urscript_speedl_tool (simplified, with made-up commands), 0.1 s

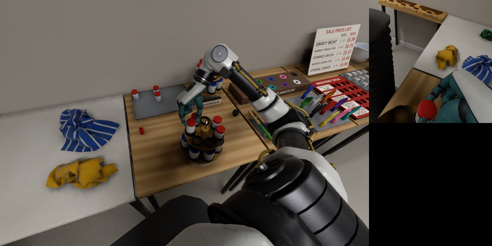R 37 421 352, 13 91 -39, -95 0 -32, 17, tips 16 25 124, 16 68 125, 7 45 62, -10 43 56, -22 42 51. Base. Head -37 48. Camera 630, 2 78 63, 100 -3 0

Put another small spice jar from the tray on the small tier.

speedl(in_tool([-0.023, 0.000, 0.052, 0.00, 0.00, 0.00]), a=5)
rq_move(252)
set_thumb([0.000, 0.000, 0.000])
set_index([0.000, 0.000, 0.000])
set_middle([0.000, 0.000, 0.000])
set_ring([0.000, 0.000, 0.000])
set_little([0.000, 0.000, 0.000])
set_base([0.000, 0.000, 0.00])
set_head([0.00, 0.00])
